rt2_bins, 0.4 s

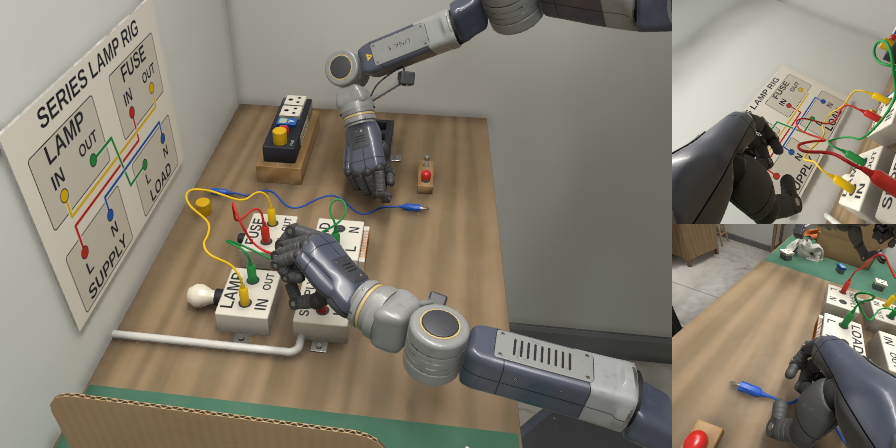R 495 -254 35, -41 1 -91, 3 100 0, 15, tips 17 26 106, 17 68 108, 6 44 74, -10 41 66, -22 40 59. L 624 85 141, 83 -20 -52, -33 58 -75, 15, tips 17 -26 106, 18 -68 108, 6 -43 74, -10 -40 66, -21 -39 59. Base. Camera 467 650 698, 11 -77 -63, -99 -13 -1

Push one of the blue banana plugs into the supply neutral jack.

0 103 130 113 128 128 130 214 128 128 128 128 128 128 128 128 128 128 128 128 128 128 128 128 128 128 128 128 128 215 128 128 128 128 128 128 128 128 128 128 128 128 128 128 128 128 128 128
